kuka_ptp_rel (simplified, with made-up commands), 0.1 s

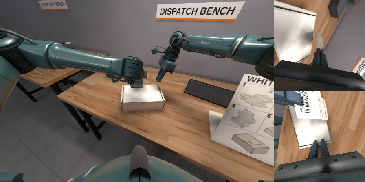R joints 108 26 -109 67 -56 78 -58, 564 -114 927, -4 29 -96, 100 8 -2, 12. L joints 109 20 -103 111 -130 75 10, 529 -1 961, 79 -11 -60, 61 3 79, 0. Torso joints 277. Base. Head 1 40. Camera 114 2 1214, 76 2 -64, 2 -100 0

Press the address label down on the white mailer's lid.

L: PTP_REL {A1 -0.02, A2 -1.25, A3 0.23, A4 -0.14, A5 0.20, A6 1.21, A7 1.06}
